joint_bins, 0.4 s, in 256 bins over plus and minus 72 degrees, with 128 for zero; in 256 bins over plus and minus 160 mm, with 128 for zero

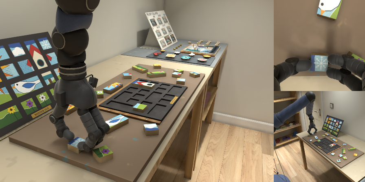R joints -47 137 22 113 -47 16 1, 693 -421 835, 0 1 -100, -83 56 0, 30, tips 0 -27 159, 15 25 160, -15 25 160. Torso joints 591. Base. Camera 594 104 1190, -8 -92 -38, -100 8 3

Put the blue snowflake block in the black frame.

130 128 128 128 127 129 128 24 128 129 127 128 128 127 128 128 127 128 128 128 128
